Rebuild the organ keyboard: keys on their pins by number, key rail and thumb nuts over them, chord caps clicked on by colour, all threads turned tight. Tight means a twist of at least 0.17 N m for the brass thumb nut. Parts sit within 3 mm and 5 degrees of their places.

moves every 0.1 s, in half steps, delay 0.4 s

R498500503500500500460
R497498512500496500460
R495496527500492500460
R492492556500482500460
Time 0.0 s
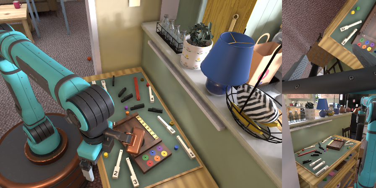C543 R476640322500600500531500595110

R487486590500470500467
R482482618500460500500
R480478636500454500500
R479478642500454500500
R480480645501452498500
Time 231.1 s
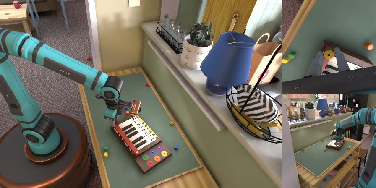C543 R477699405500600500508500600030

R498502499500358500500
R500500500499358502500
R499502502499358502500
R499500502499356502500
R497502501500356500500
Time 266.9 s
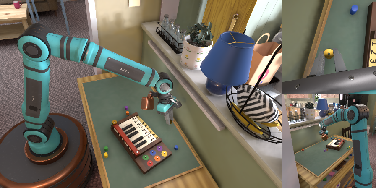C543 R546700408527594479438500422022

R399480394
R399486396497498501500
R405498402
R411508411
R432518428499500502500
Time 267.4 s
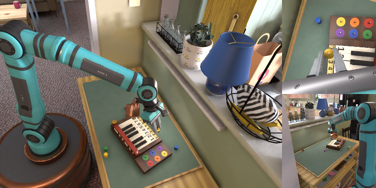C543 R526692386527594480439500420022

R450522448
R471522471
R485518486
R495510497
hold
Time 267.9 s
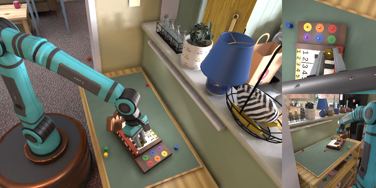C543 R509692367527594479440500420022

hold
hold
hold
hold
R499500502
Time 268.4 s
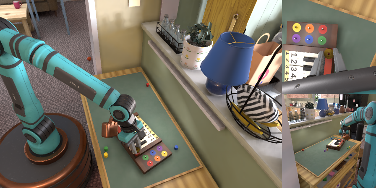C543 R506695364527594479440499420022

hold
hold
R499506502
R501510503499500497500
R502514501
R500512500
R497512501
R497512501
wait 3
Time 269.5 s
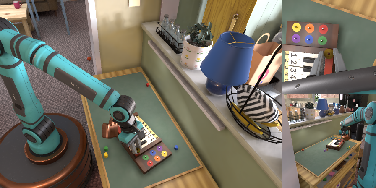C543 R507697364528594479440500420022

R500502500500500500510
R500502500500500500509
hold
hold
R499502502504500505500
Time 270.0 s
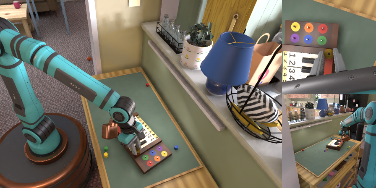C543 R506698364528594479440500420023

R498504503511500513500
R496506502519500523500
R496506502525500532500
R497506501528500536500
R497504501526500534500
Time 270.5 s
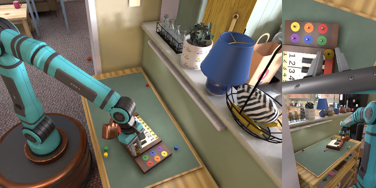C543 R507698364525595481440500420031

R499504502521498527500
hold
hold
hold
R497500501500502500496
